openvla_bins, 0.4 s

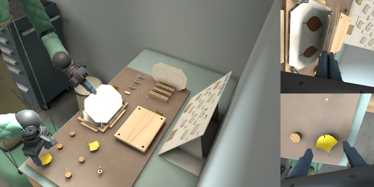R -398 252 915, -3 73 69, -12 68 -72, 67. L -230 -10 1090, 69 71 12, 53 -38 -76, 3. Base. Camera 888, 3 -72 -69

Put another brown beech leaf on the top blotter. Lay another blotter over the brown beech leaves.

128 128 128 128 128 128 156 129 133 133 127 129 127 37 128 128 128
